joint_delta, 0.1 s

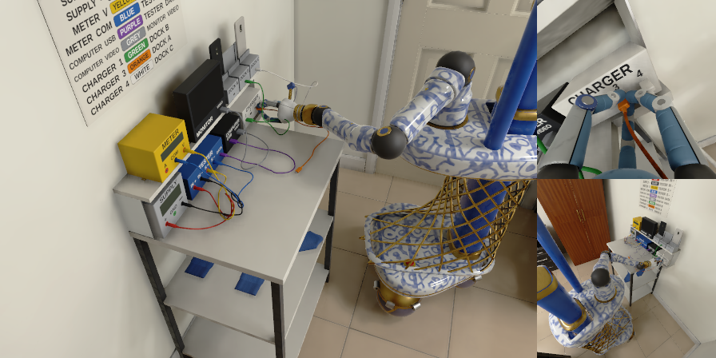R joints -56 105 -70 111 27 -37 -133, 684 -98 858, 92 -38 -13, -30 -43 -85, 2, tips 0 -10 146, 6 3 145, -7 8 146. Torso joints 515. Base. Camera 467 1266 1749, 11 -73 -67, -99 -11 -4

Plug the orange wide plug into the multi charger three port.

R503497499494497509498498t500506497i494497496m508492495 B500500500
